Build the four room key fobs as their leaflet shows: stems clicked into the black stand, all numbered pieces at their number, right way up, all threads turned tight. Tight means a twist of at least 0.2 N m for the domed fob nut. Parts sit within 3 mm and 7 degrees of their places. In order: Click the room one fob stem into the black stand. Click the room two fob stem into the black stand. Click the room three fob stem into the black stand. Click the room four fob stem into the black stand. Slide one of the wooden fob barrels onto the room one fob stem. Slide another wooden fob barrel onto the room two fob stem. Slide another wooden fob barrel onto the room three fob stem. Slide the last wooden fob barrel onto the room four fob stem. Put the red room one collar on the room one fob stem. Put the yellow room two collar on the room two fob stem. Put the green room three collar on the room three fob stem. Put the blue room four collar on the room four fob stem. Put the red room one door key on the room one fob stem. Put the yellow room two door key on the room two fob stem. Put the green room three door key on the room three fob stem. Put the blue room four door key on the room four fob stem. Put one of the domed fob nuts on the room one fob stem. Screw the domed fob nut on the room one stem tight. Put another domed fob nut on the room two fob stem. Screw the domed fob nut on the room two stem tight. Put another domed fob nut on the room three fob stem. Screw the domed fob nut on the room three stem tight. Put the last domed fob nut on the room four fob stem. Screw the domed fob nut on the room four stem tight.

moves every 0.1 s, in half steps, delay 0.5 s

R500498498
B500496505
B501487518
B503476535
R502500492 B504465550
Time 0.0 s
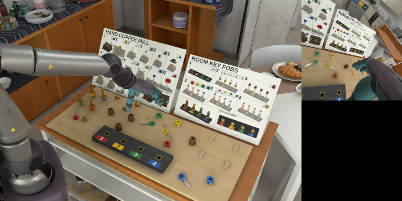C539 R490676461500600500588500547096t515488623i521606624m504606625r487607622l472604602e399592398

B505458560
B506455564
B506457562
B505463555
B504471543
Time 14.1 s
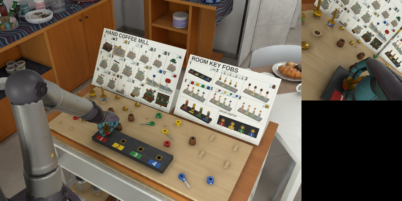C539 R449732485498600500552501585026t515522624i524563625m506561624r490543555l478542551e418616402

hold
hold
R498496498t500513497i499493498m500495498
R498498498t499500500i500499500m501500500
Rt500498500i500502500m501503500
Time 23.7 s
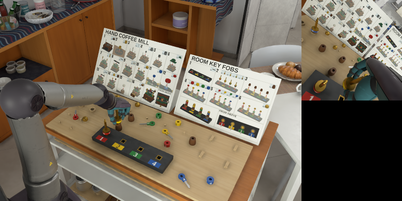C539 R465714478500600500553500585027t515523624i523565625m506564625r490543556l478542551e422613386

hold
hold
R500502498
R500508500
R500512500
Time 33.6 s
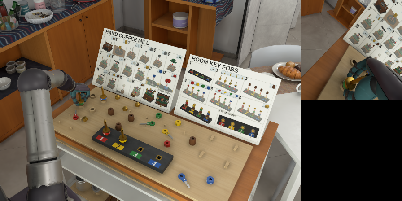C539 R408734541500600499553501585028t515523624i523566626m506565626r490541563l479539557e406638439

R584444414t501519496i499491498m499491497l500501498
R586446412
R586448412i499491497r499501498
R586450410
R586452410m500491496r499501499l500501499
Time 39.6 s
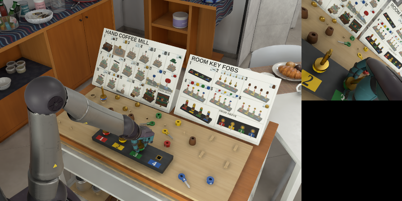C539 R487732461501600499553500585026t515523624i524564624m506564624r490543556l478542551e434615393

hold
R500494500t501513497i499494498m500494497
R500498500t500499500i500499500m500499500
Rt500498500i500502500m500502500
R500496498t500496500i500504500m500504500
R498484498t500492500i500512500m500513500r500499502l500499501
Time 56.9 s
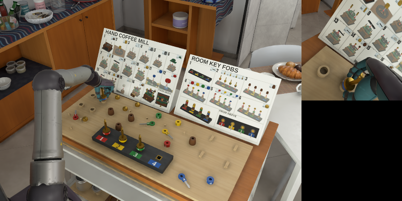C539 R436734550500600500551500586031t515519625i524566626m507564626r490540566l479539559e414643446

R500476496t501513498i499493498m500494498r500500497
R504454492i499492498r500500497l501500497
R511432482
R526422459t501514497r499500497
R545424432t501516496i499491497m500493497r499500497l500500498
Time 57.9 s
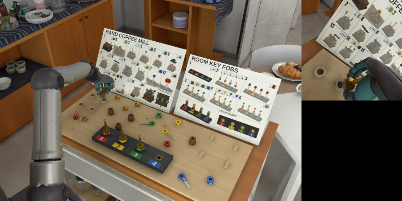C539 R438723546500600500552500586027t515522625i524564626m506563625r490540560l480539554e417635438

R575464389r500501499l500501499
R577468387
R575472389
R577476387r499501499l500501500
R575480387
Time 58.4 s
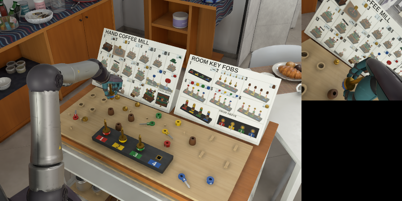C539 R453712525500600500551500586027t515522624i524564626m507563625r490541557l479540552e423622419

R577484387
R577488387
R577494385
R577498385
R577506385
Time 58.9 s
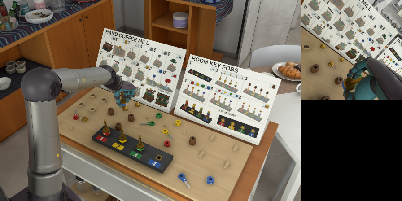C539 R470706501500600500551500586027t515522624i524564626m507563625r490542556l478542551e427616400

R577514387
R575528389
R573540393
R564558405
R554576420
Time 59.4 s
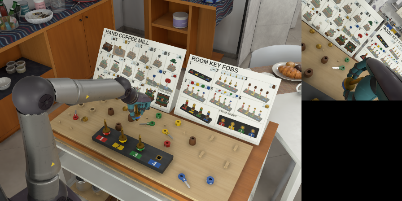C539 R487705477500600500552500586027t515522624i524564626m507563625r490542556l478542551e427613388

R537580444
R519568467
R507544486
R500522494
hold
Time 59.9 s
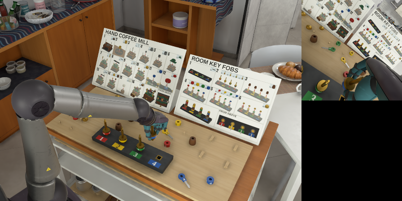C539 R502714455500600500552500586027t515522624i524564626m507563625r490542556l478542551e432614387

hold
hold
hold
hold
hold
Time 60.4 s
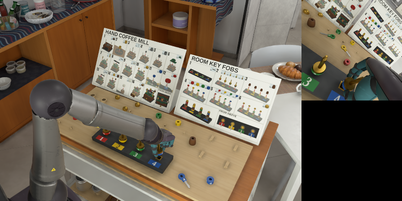C539 R506725449500600500552500586027t515522624i524564626m507563625r490542556l478542551e438615389

R498498500
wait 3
R500502498500500498500
R500508498
R500512498500500496500
R500510500
R500508500
R500508500
hold
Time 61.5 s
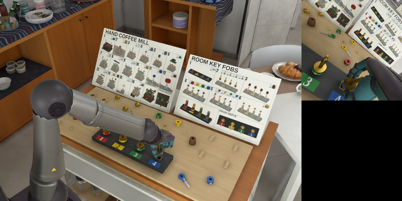C539 R506726449501600500551500586027t515522624i524564626m507563625r490542556l478542551e439615389

hold
hold
hold
R498504498t502523494i499488496m499488495r500501500
R498510498t502525493i499487495m499488494
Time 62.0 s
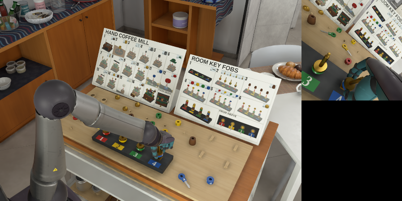C539 R506729450502600500551499586027t515522624i524564626m507563625r490542556l478542551e441616390

R498514498
R498514498i498488496
R498514498
R498518498
R498518498
hold
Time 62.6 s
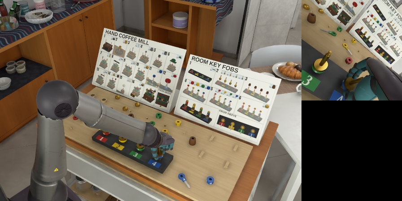C539 R506730450502600499552499586026t515522624i525563625m507562624r490543556l478542551e442616390

R498516498498500500500
R498512498t503526493m499490497
R498504498
R498496498
R498490498
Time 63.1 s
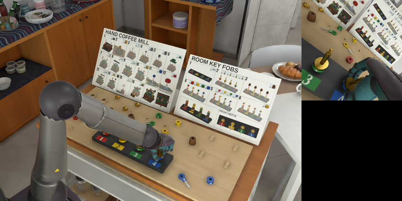C539 R506732450503600500552499586026t514522624i525563625m507562624r490543556l478542551e444617390

R498486498
R498486498
Rt503525493i497487496m500488495
hold
hold
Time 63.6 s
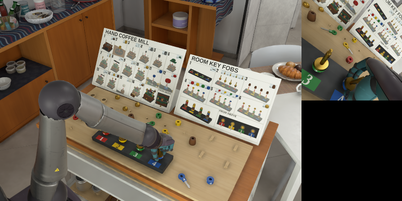C539 R506731450503600499552500586026t514522624i525564625m506562625r490543556l478542551e443617390

R498494500t501513497i499493498m499493497
R498498500t500500499i501500500m499500500
Rt500498500i501502500m500502500
R498496498t500496500i500504500m500504500
R498486498t501493500i500512499m500513499r500499502l500499501
R498470498i499510500r500498504l501498505
R498448498t501499500i499506500m500508500r500499503l500499503
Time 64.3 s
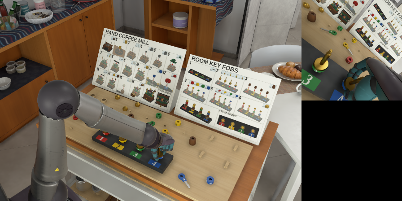C539 R506731450503600499552499586027t514522624i524565626m506563626r490543556l478542551e442616390

R498432496t501502500r500499506l501499505
R500422496t501503500l501499504
R498420500r500499505l501499504
R483426517t500501500r500500502
R466438541r500500502l500500501
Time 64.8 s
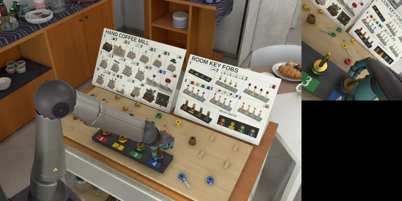C539 R506726450503600499552499586046t514515624i524576626m506576625r490541560l478540555e438615389

R445458568
R430476589
R421492601
R417500604502500502500
R417506604
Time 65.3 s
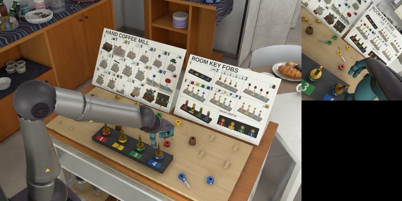C539 R504710453503600499552500586043t515518624i524575626m506576625r490541565l479539559e428613385

R417512602
R417516602
R419520603502500502500
R419524603
R419528601
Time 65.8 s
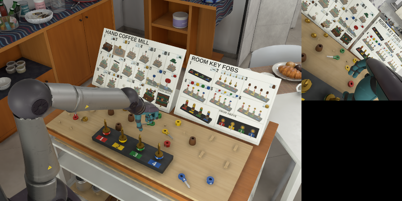C539 R488708473502600499552500586043t515518624i524575626m506576625r490541566l479539559e427613388

R419532601
R422534599502498500500
R422538599e468532589
R424542595
R426548591
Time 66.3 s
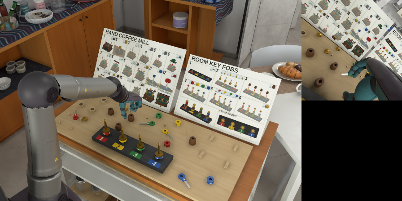C539 R470713496501600499551500586043t515518624i524575626m506576625r490541566l479539559e427616402

R434550581
R453548556
R475540531
R492524510
R496510502502500502500
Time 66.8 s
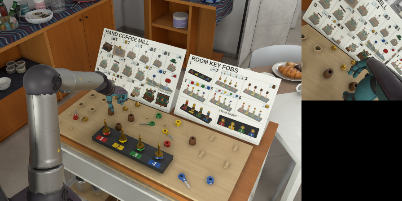C539 R453722518501600499551500586043t515518624i524575626m506576625r490541566l479539559e421623420

R500502498
hold
R500500496500500500500
hold
R500502498
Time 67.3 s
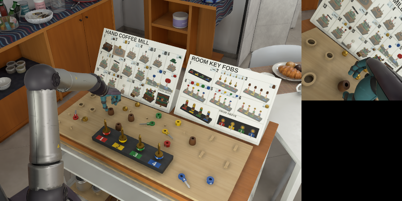C539 R447729526501600500551500586043t515518624i524575626m506576625r490541566l479539559e418628429

R500512498
R502522496
R500528496
R502528496
R500526498
R502522496
